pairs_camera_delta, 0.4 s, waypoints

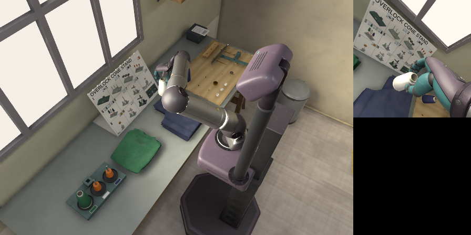R -75 -195 1544, -1 60 80, -81 -47 35, 35, tips 15 20 124, 24 70 126, 6 71 125, -10 42 56, -22 42 51. Base. Camera 1363, 1 -61 -79

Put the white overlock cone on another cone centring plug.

position x=-83 y=+107 z=-94 rotation rx=-0.6 ry=-8.8 rz=-11.9 grip=-14 thumb thumb_x=+1 thumb_y=+17 thumb_z=-4 index index_x=-1 index_y=-10 index_z=-2 middle middle_x=+0 middle_y=-8 middle_z=-3 ring ring_x=+0 ring_y=+0 ring_z=+0 little little_x=+1 little_y=-1 little_z=+1 | base forward=+0 left=+0 turn_left=+0.0
